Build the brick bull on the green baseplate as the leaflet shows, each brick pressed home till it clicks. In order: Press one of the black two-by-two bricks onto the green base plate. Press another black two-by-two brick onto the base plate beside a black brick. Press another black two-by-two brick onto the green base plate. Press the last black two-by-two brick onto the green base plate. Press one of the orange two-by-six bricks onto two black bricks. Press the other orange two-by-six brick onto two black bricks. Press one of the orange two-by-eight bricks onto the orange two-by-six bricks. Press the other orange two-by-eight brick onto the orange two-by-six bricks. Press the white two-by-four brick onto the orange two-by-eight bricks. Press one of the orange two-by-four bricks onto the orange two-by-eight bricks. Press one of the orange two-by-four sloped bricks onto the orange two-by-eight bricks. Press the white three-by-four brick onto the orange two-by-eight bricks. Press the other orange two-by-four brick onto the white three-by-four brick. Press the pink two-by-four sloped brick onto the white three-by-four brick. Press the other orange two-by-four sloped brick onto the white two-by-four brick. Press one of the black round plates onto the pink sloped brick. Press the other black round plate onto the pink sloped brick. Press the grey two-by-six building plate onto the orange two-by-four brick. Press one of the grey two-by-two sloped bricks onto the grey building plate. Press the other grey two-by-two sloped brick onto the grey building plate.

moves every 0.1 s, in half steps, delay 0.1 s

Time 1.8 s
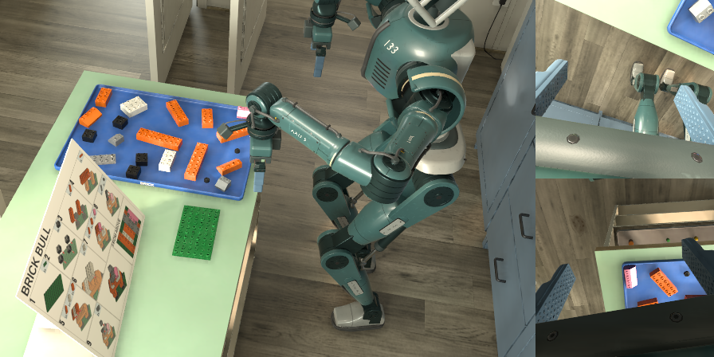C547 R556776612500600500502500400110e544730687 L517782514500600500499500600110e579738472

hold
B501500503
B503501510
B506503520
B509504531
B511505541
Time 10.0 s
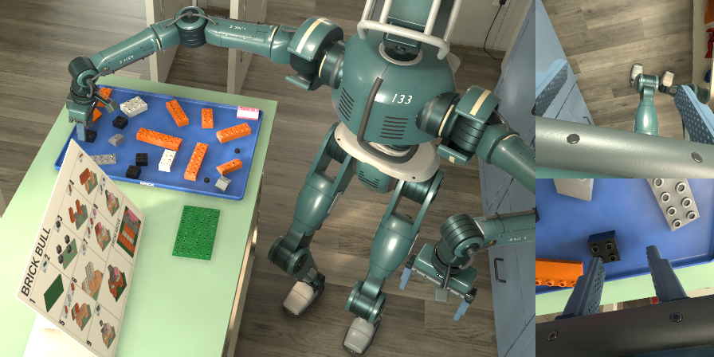C547 R400822578489599502484500401044e471752611 L605782429500600500418500557110e675738456

R506522535
R502526514
R502526501
R501524498
R500518500
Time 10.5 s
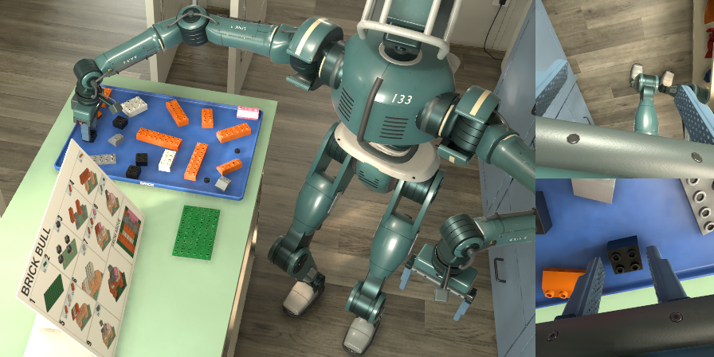C547 R401829583489599502482500402044e472754613 L605782429500600500418500557110e675738456

R498512499
hold
R500502500
R500500500500500500460
R500500500500500500460
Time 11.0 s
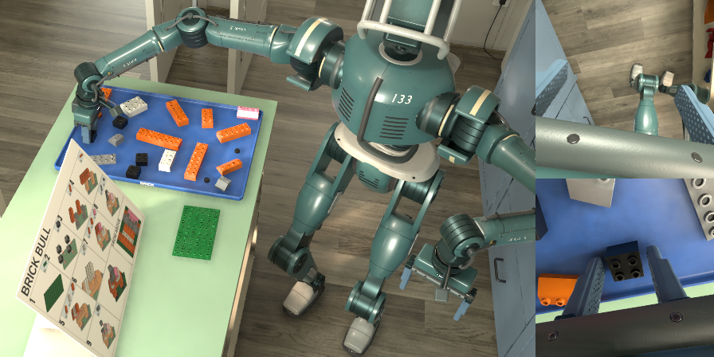C547 R400830582489599502482500402038e472754612 L605782429500600500418500557110e675738456

R500500500500500500462
hold
hold
hold
R500472500
R504444495500502500500
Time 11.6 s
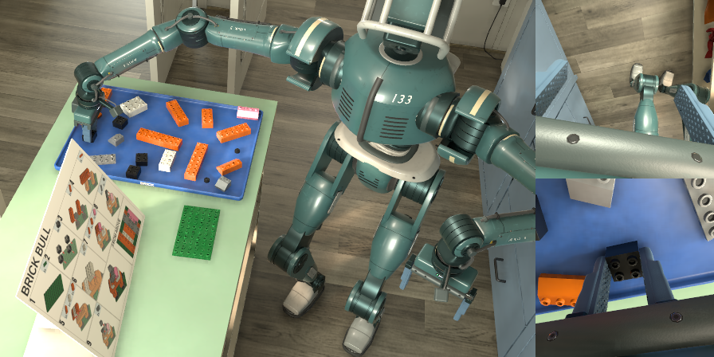C547 R400829582489599502482500402030e472754613 L605782429500600500418500557110e675738456

R526440472500508500500
R551458446500518500500
R566478427500526500500
R571492423500532500500
R572500422500534500500
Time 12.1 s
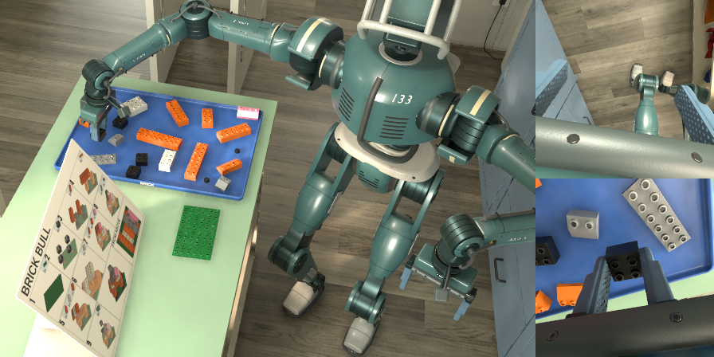C547 R411819571489599504468500405030e473751617 L605782429500600500418500557110e675738456

R573502420500536500500
R574502418498536499500
R572500422498536499500e489496469
R572500422500536500500e486494462
R572500422500536500500e487494458
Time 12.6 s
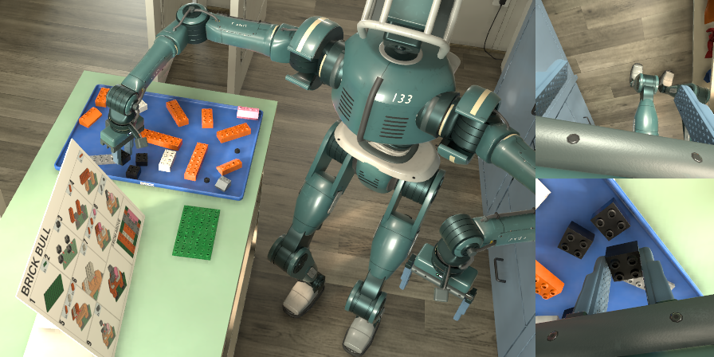C547 R433819548491599507437500422030e471751610 L605782429500600500418500557110e675737456

R575500421500536500500
R575500421500536500500
R573502420497536500500
R573502420497536500500
R575500421500536500500
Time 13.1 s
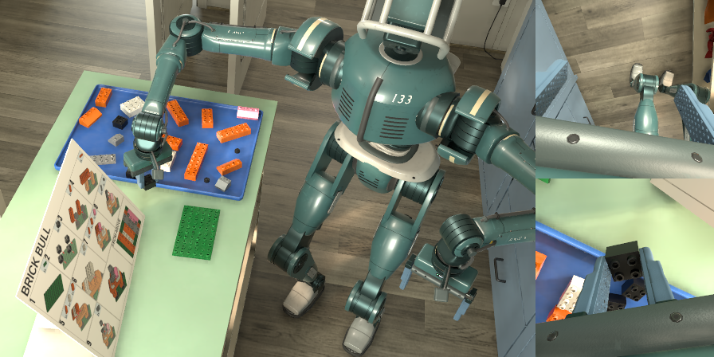C547 R453819527494599509416500447030e468751595 L605782429500600500418500557110e675738456

R573500420500536500500
R573500420498536499500
R573500420497536500500
R572500422499536502500e510500417
R573500420500536500500e516500416
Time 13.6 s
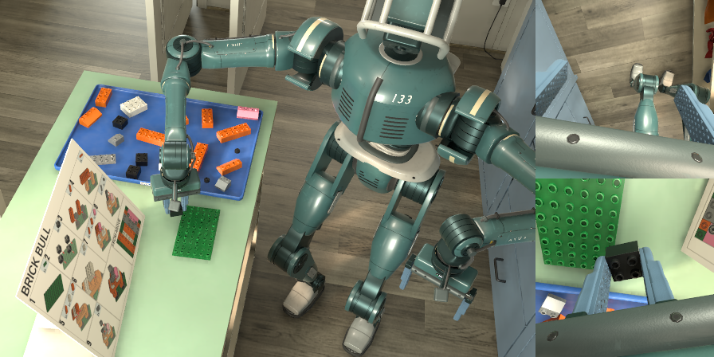C547 R472819507498599511403500477030e469753575 L605782429500600500418500557110e675738456

R573502420500536500500e521506416
R572508424497534500500e525510421
R560520437497528500500e524512435
R545528451500522500500
R523532473500514500500
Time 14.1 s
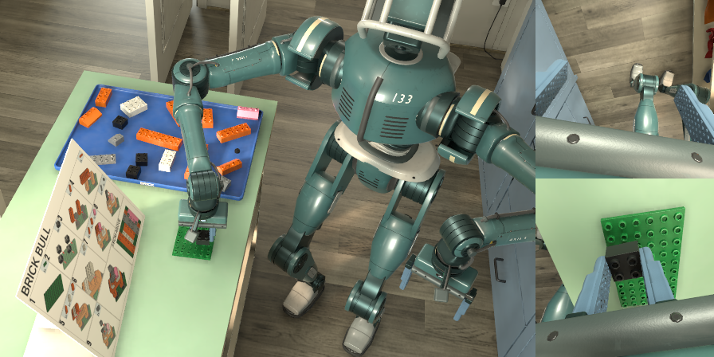C547 R489823489501599511400500504030e475755556 L605782429500600500418500557110e675738456

R507526490
R499514502
R499504502
hold
hold
R500480503
